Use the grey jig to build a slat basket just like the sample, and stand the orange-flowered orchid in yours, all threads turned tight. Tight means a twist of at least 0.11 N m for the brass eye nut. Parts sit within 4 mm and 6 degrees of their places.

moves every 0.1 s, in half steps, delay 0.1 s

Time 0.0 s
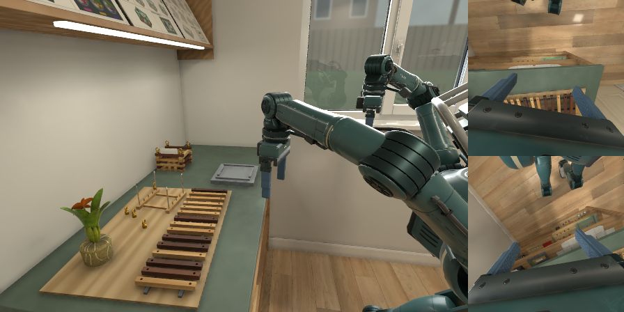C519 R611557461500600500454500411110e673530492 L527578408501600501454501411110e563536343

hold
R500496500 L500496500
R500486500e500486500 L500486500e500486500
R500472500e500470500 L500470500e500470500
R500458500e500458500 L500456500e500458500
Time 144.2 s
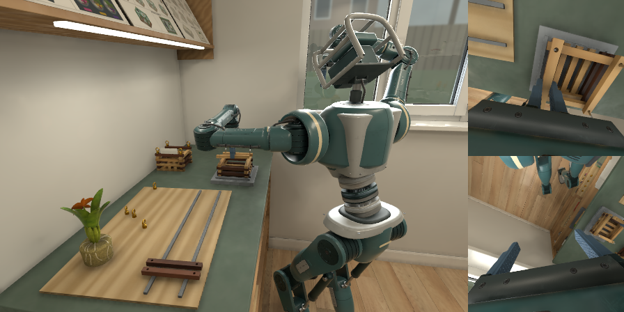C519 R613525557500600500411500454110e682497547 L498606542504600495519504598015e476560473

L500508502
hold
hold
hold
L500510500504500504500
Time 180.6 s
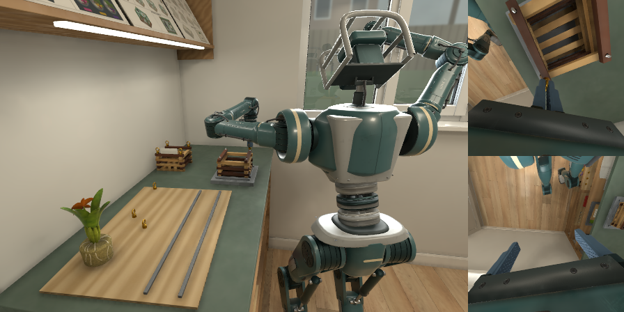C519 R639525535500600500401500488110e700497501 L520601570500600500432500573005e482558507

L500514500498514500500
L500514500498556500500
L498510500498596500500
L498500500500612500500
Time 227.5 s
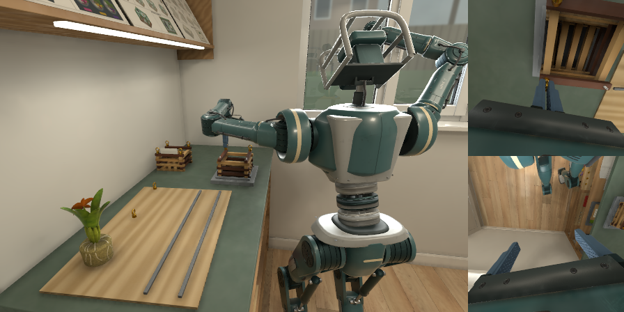C519 R639525535500600500401500488110e700498501 L488603577500600500451500413005e479555503

L500500500500616500500
L500500500500616500500
L500500500500610500500
L500500500500570500500
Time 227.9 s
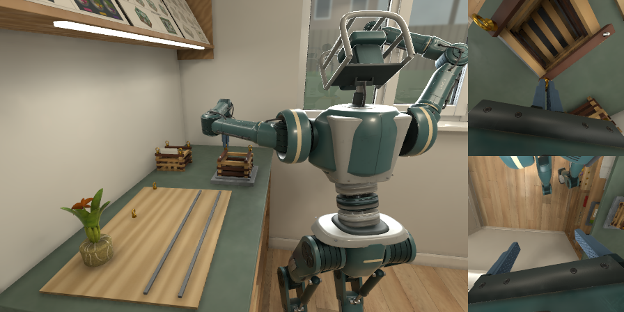C519 R639525535500600500401500488110e700498501 L489603577500600500402500478005e479554502

hold
L500500500500504502500
hold
hold
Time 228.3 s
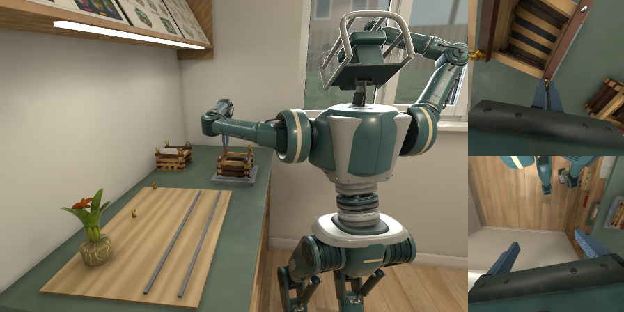C519 R639525535500600500401500488110e699498501 L489603577500600500400500499005e479554502

L500500500500454500522
L500500500500406500500
L500500500500386500500
L500500500500384498500
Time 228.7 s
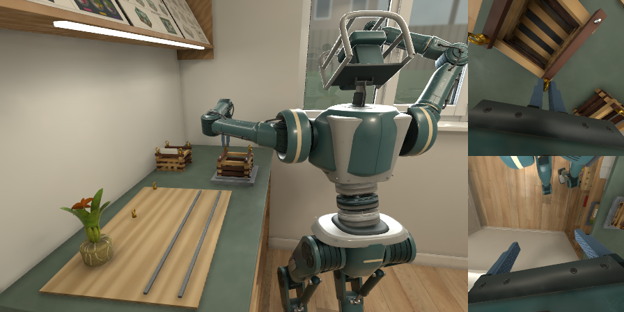C519 R639525535500600500401500488110e699498501 L489603577499600500409499458021e479555503

L500500500502384498500e498494496
L500500500502384500500
L500498500500384500500
L500500500500384500500
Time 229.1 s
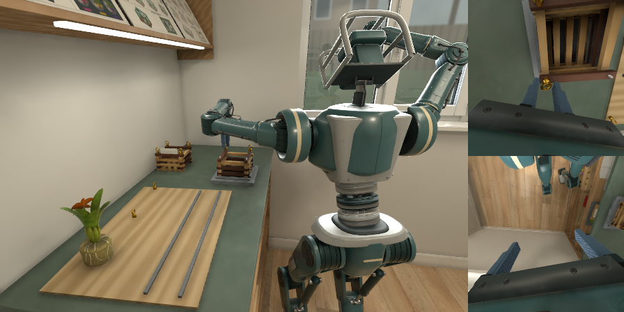C519 R639525535500600500401500488110e700497501 L489603577500600500470500405027e479554503

L500500500500384500500
L500500500500384500500
L500500500502384500500
L500500500502384500500
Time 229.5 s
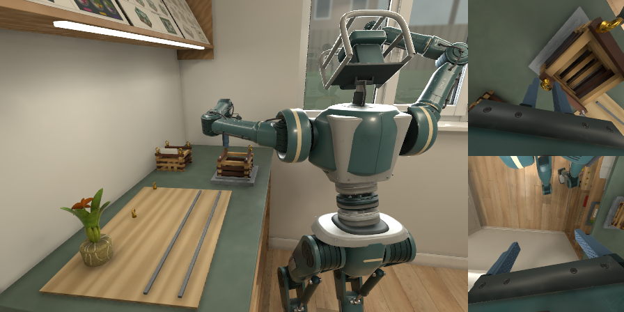C519 R639525535500600500401500488110e700497501 L488603577500600500551500414027e479555503

L500500500500384500500
L500500500500384500500e502494502
L500500500500384500500
L500498500502384500500
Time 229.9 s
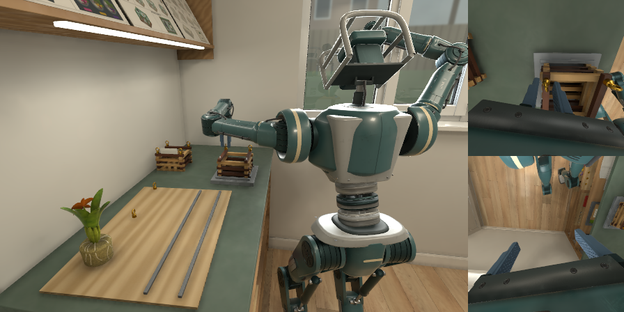C519 R639525535500600500401500488110e699498501 L489603577500600500598500480027e479554503

L500500500502384500500
L500502500500384500500
L500500500500384500500
L500500500500384500500
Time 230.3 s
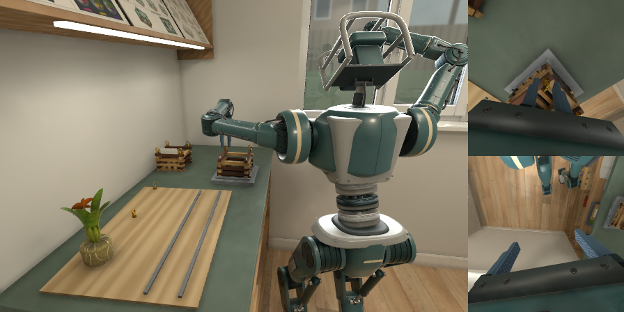C519 R639525535500600500401500488110e699498501 L488603577500600500580500560027e479555503

L500500500500384500500
L500500500500384500500e500494498
L500500500502386500500
L500500500502384500500
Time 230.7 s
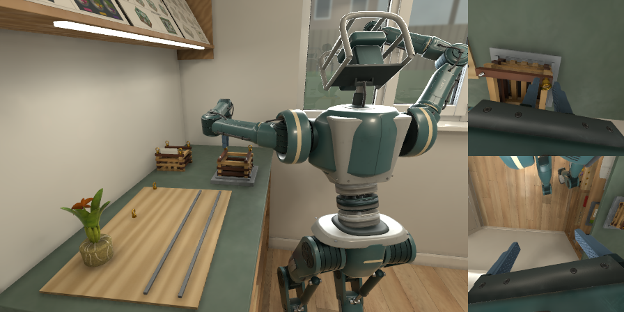C519 R639525535500600500401500488110e700498501 L489603577500600500509500600027e479554502

L500500500500384500500
L500500500500384500500
L500500500500384500500
L500500500500392500479
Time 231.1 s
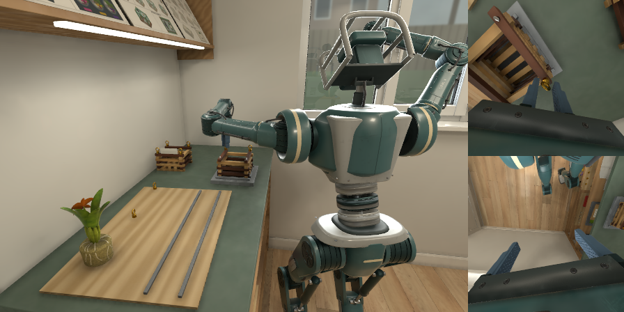C519 R639525535500600500401500488110e700498501 L489603577500600500432500574027e479555503

L500500500500432500500
L500500500500482500500
L500500500500542500500
L500500500500590500500
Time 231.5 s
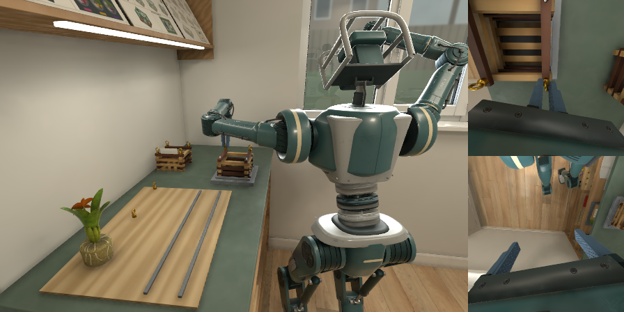C519 R639525535500600500401500488110e700498501 L489603577500600500411500545005e479555503

L500500500500612500500
L500500500500616500500e498494496
L500500500500616500500
L500500500500616500500
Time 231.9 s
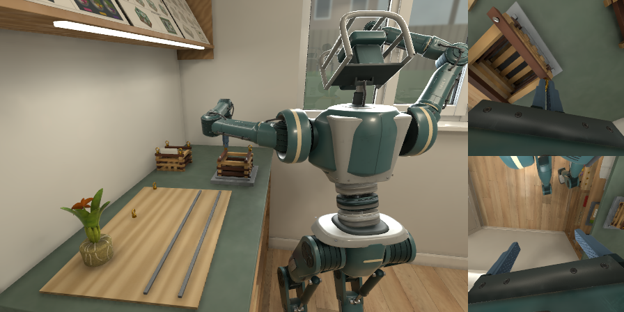C519 R639525535500600500401500488110e700497501 L489603577500600500470500595005e479554502

L500500500498616500500
L500500500498616500500
L500500500500616500500
L500500500500616500500
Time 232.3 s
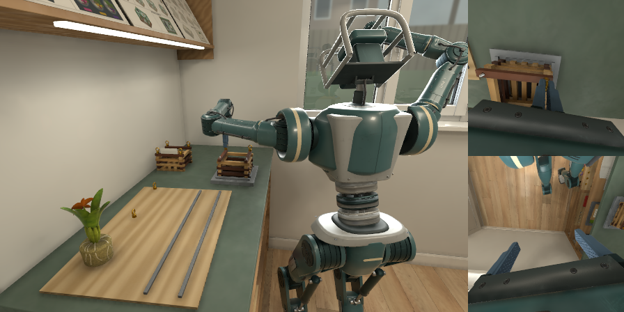C519 R639525535500600500401500488110e700497501 L489603577500600500550500586005e479554503

L500500500500616500500
L500500500500616500500
L500500500500616500500
L500500500500616500500
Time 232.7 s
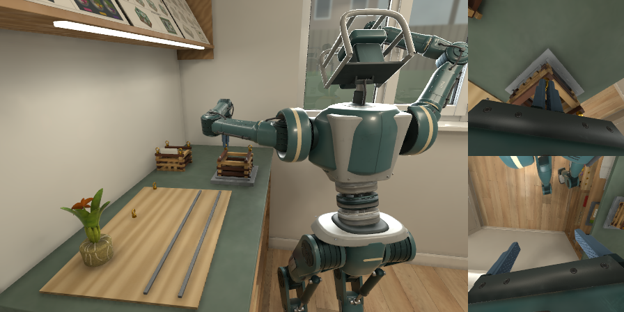C519 R639525535500600500401500488110e700497501 L489603577500600500598500521005e479555502

L500500500500616500500
L500500500500616500500e502492502
L500500500500616500500
L500500500500616502500
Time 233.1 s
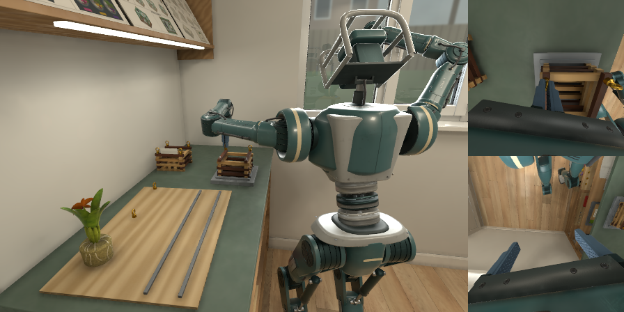C519 R639525535500600500401500488110e699498501 L488603577500600500581500441005e479554502

L500500500500616502500
L500500500498616500500
L500500500498616500500
L500500500500616500500
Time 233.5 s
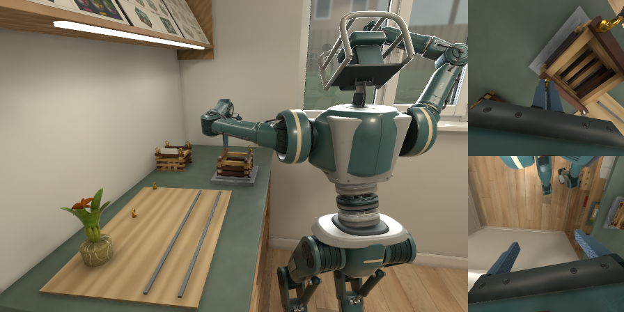C519 R639525535500600500401500488110e699498501 L488603577500600500510500401005e479554503

L500500500500616500500
L500500500500616500500
L500500500498616502500
L500498500500616502500e500490500
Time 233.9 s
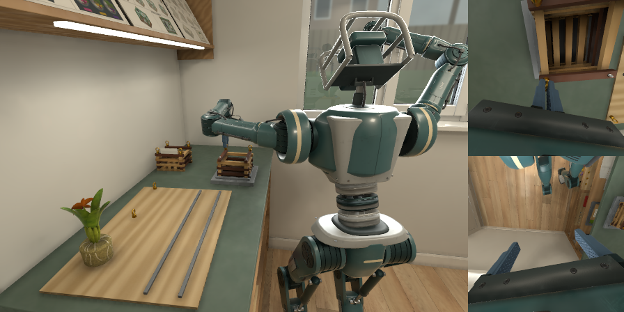C519 R639525535500600500401500488110e699498501 L488603577500600500433500426005e479555503

L500498500500616500500
L500498500498608500500
L500498500498570500500
L502498500500528500500
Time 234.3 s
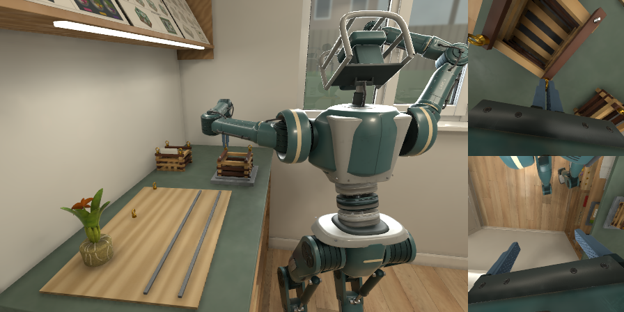C519 R639525535500600500401500488110e699498501 L488603577500600500400500495005e479554503

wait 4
L500498500
hold
hold
L500498500500454500522
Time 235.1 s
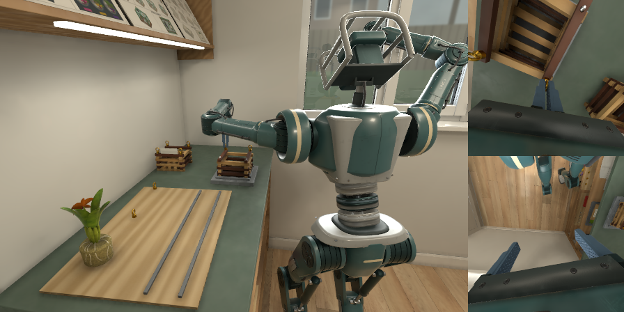C519 R639525535500600500401500488110e699498501 L489603577500600500400500500005e479554502

L500498500500408500500
L500498500500386500500
L500500500500384500500
L500502500500382500500
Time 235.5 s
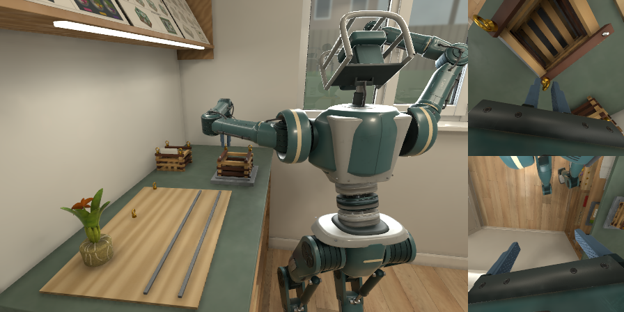C519 R639525535500600500401500488110e699498501 L489603577500600500419500441027e479554503

L500502500500384500500
L500500500502384500500
L500500500502384500500
L500500500500384500500e500496498
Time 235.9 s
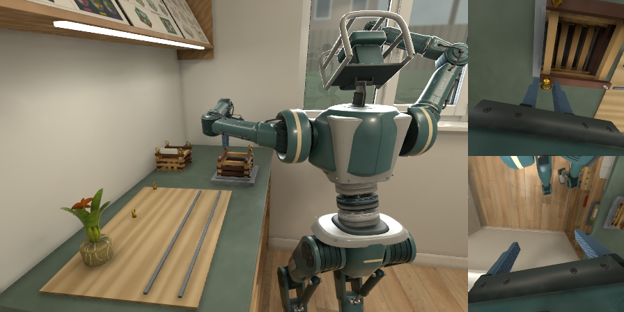C519 R639525535500600500401500488110e699498501 L489603577500600500490500400027e479555503

L500500500500384500500
L500500500502384500500
L500502500502384500500
L500500500500384500500
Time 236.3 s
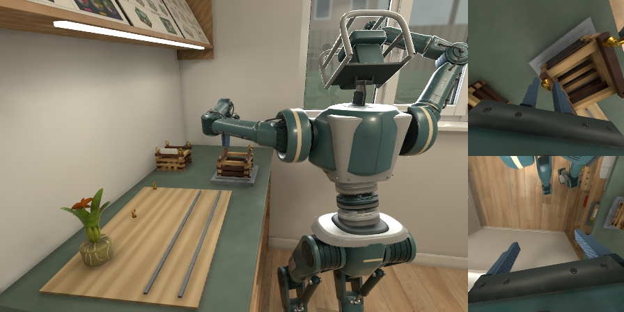C519 R639525535500600500401500488110e700497501 L489603577500600500567500426027e479554502

L500498500500384500500
L500500500500384500500e500496498
L500500500502384500500
L500500500502384500500
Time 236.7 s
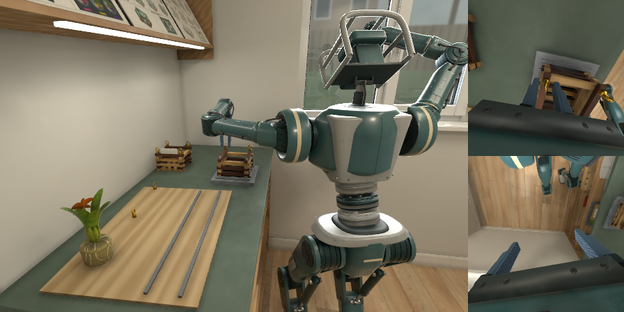C519 R639525535500600500401500488110e700497501 L489603577500600500600500500027e479554503

L500500500500384500500
L500500500500384500500
L500500500500384500500
L500500500502384500500e500494498
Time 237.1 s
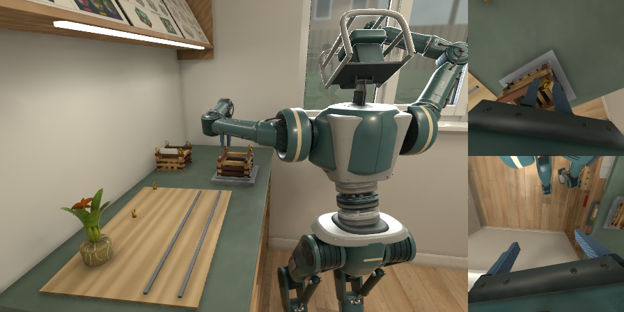C519 R639525535500600500401500488110e700497501 L489603577500600500566500575027e479555503

L500500500502384500500
L500500500500384500500
L500498500500386498500
L500500500500384500500
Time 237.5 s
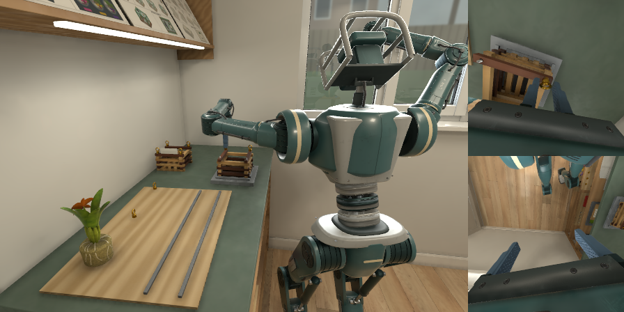C519 R639525535500600500401500488110e699498501 L489603577500600500489500599027e479554503

L500500500500384500500
L500502500500384500500
L500500500502392500479
L500500500500432500500
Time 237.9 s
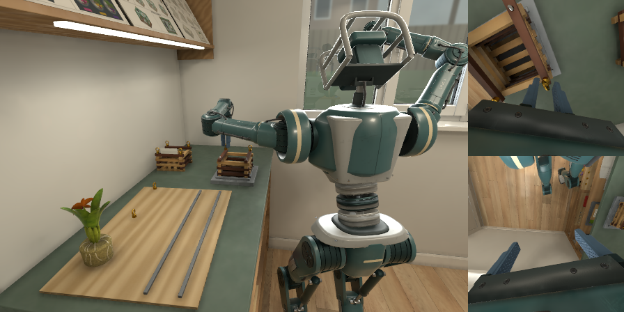C519 R639525535500600500401500488110e699498501 L489603577500600500419500559027e479555503

L500500500500484500500
L500500500500544500500
L500500500500590500500
L500500500500612500500e500494502
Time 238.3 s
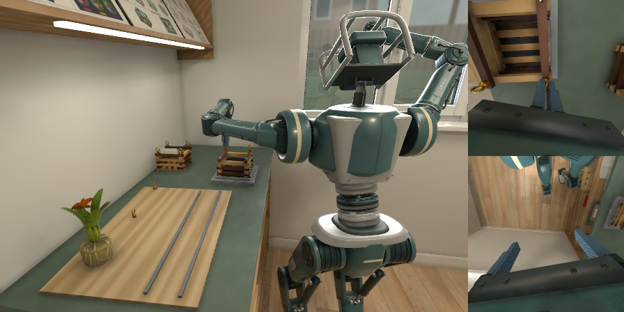C519 R639525535500600500401500488110e699498501 L489603577500600500420500560005e479555503

L500500500500614500500
L500500500500616500500
L500500500500616500496
L500500500500616502500
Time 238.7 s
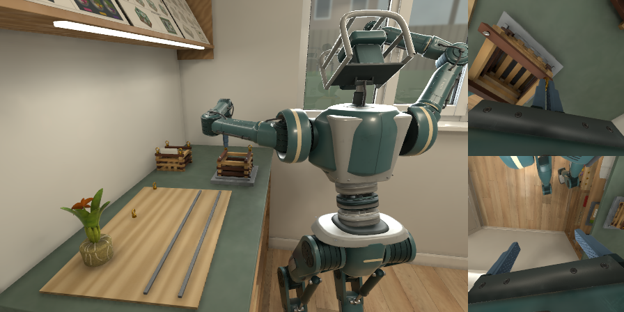C519 R639525535500600500401500488110e700498501 L489603577500600500491500600005e479554502

L500500500500616502500
L500500502498616500508
L500500502498616500500
L500500502500616500500
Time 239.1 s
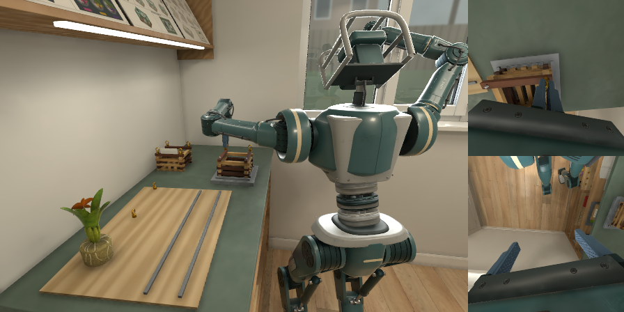C519 R639525535500600500401500488110e700498501 L489603577500600499568500574005e479555503

L500500502502616500500e498496496
L500500502500616500500
L500500502500616500500
L500500502500616500500
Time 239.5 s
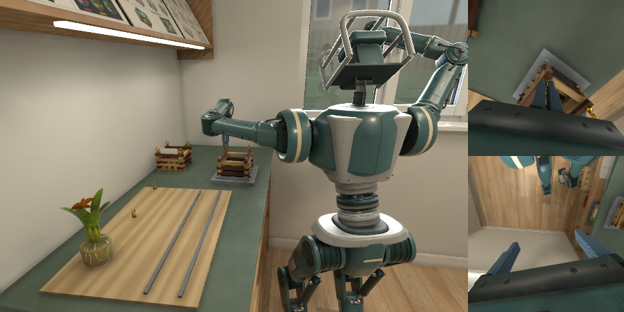C519 R639525535500600500401500488110e700498501 L488603577500600500600500499005e479554503

L502500502500616500500
L502500502500616500500
L502500502500616500500
L502500502500616500500
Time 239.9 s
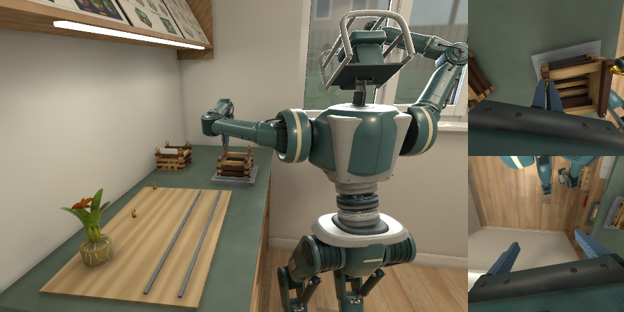C519 R639525535500600500401500488110e700498501 L488603577500600500566500425005e479555503

L502500502500616500500e500494498
L502498502500616500500
L502498502500616500500
L502498500500616500500
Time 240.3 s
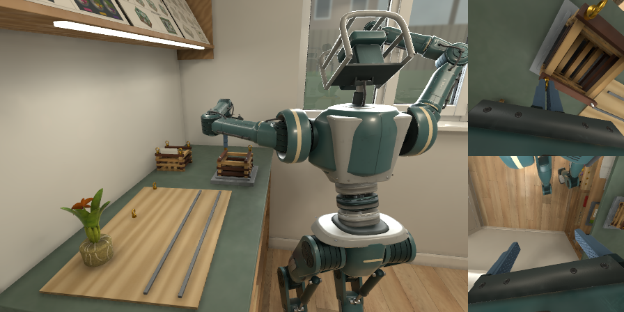C519 R639525535500600500401500488110e700498501 L488603577500600500489500401005e479554502

L502498500498616500500
L502500500498616500500
L502500500498616500500
L502500500500616500500
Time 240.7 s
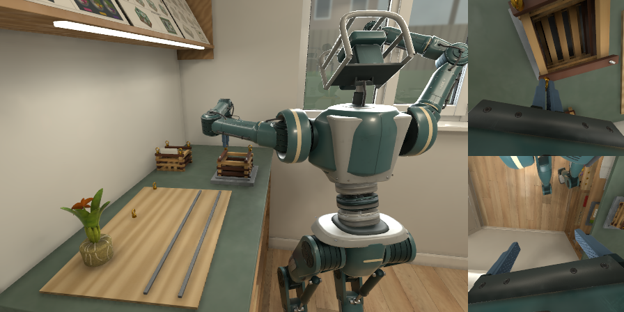C519 R639525535500600500401500488110e700498501 L489603577500600500419500441005e479554503

L500498500500602500522
L500498500500526500500
L500500500500442500500e500494498
L500502500500398500500
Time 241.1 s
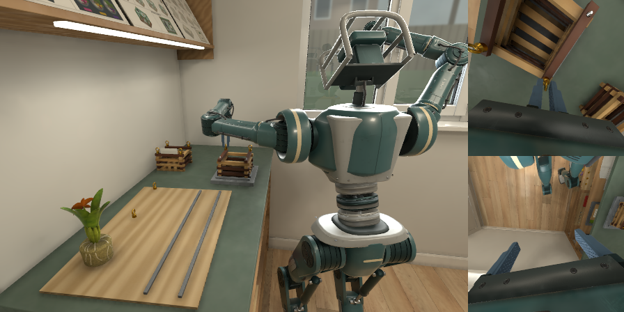C519 R639525535500600500401500488110e700498501 L489603577500600500402500479023e479554503

L500500500500390500500
L500500500500390500500
L500500500500390500500
L498500500500388500500
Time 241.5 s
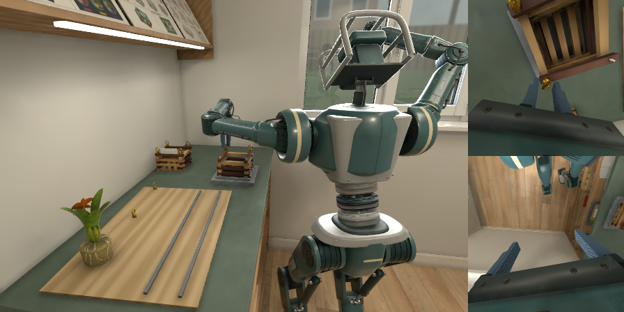C519 R639525535500600500401500488110e700498501 L489603577500600500446500416027e479554503

L500500500502388500500
L500500500502390500500
L500500500502390500500e500492500
L500500500500390500500
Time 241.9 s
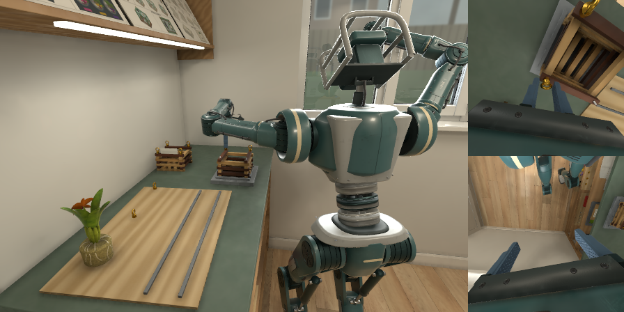C519 R639525535500600500401500488110e700498501 L489603577500600500523500403027e479554503

L500498500500390500500
L500500500502390500500
L500502500502396500479
L500500500500434500500
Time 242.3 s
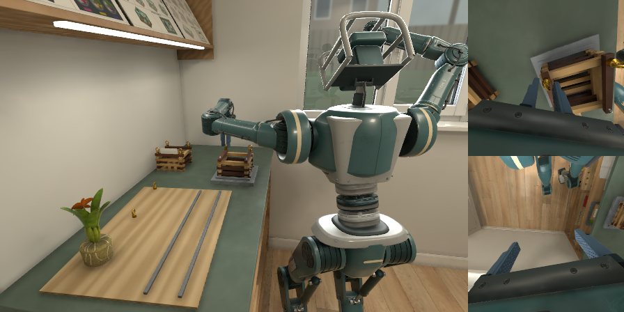C519 R639525535500600500401500488110e699498501 L489603577500600500585500448027e479554503

L500500500500484500500
L500500500500542500500
L500500500500588500500
L500500500498608500500
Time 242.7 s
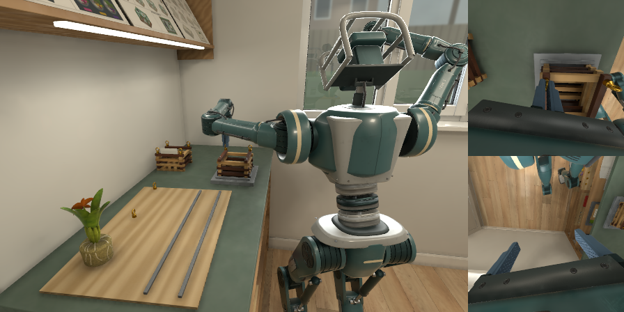C519 R639525535500600500401500488110e699498501 L489603577500600500585500447005e479554503

L500500500498612500500
L500500500500612500500
L500500500500606500500
L498500500500570500500
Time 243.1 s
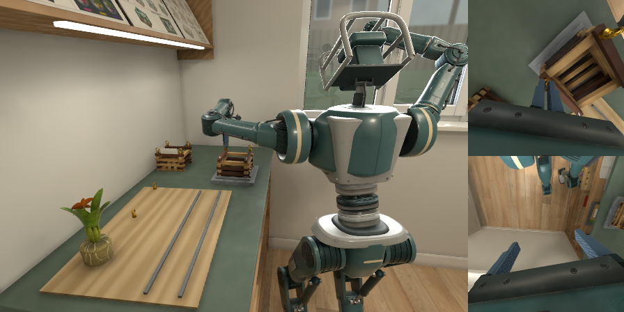C519 R639525535500600500401500488110e699498501 L489603577500600500521500402008e479555503

hold
hold
hold
L500500502500536500504
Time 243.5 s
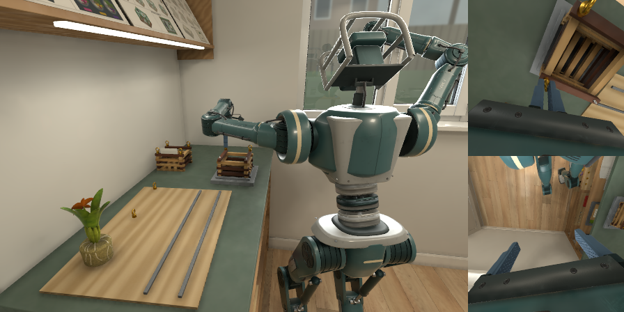C519 R639525535500600500401500488110e699498501 L489603577500600500501500400009e479555503

L500500502500566500500
L500500502500554500500
hold
L500500502502506500490
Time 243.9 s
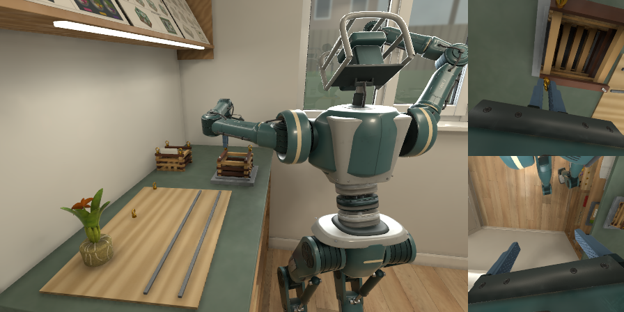C519 R639525535500600500401500488110e699498501 L488603577500600499471499404012e479555503

L502500502502504500494
Le498494496
hold
hold
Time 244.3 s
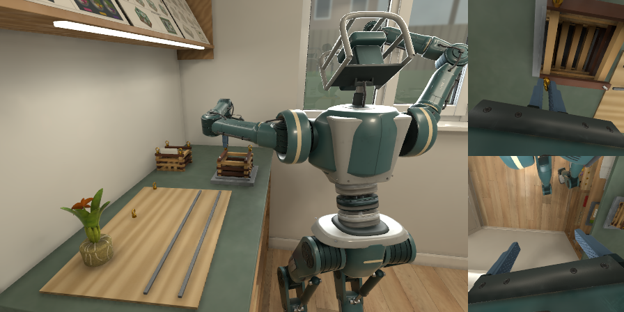C519 R639525535500600500401500488110e700497501 L489603577500600500470500405012e479554503

hold
hold
L500500502500502500516
hold
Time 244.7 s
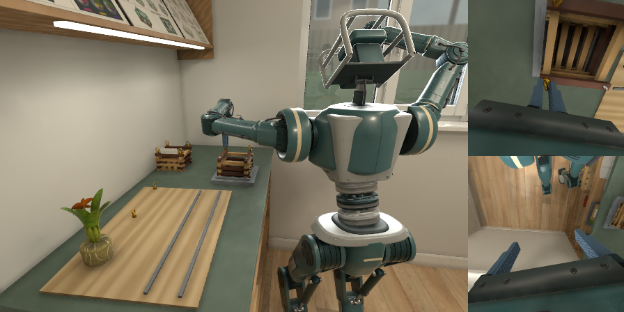C519 R639525535500600500401500488110e700497501 L489603577500600500470500405012e479554503

hold
hold
L500496498
L500480498
